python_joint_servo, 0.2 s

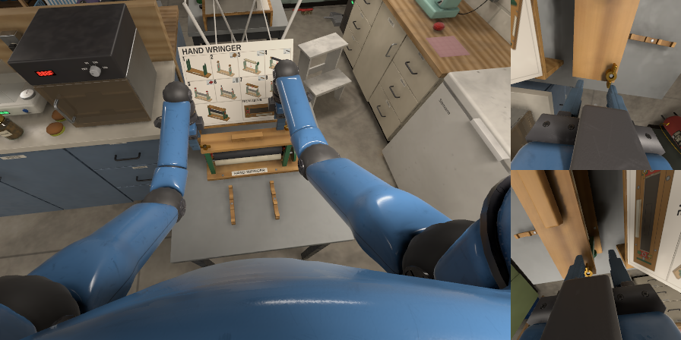R joints -4 43 56 0 -99 -85, 669 -168 232, 0 0 -100, 100 -1 0, 46. L joints -7 32 74 0 -107 -84, 614 151 231, 0 -1 -100, -100 2 0, 46. Torso joints 823. Base. Head -7 62. Camera 93 -6 930, 47 -6 -88, -12 -99 0
right.servo_j([-0.077, 0.745, 0.970, 0.003, -1.720, -1.481])
right.gripper.move(0.046)
left.servo_j([-0.119, 0.561, 1.299, 0.007, -1.862, -1.469])
left.gripper.move(0.046)
torso.move(0.823)
base.move(0.000, 0.000, 0.000)
head.move(-0.120, 1.077)

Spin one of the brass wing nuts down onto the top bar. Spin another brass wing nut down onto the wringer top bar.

right.servo_j([-0.066, 0.813, 0.843, 0.006, -1.658, -1.491])
left.servo_j([-0.127, 0.618, 1.204, 0.003, -1.822, -1.464])
left.gripper.move(0.045)
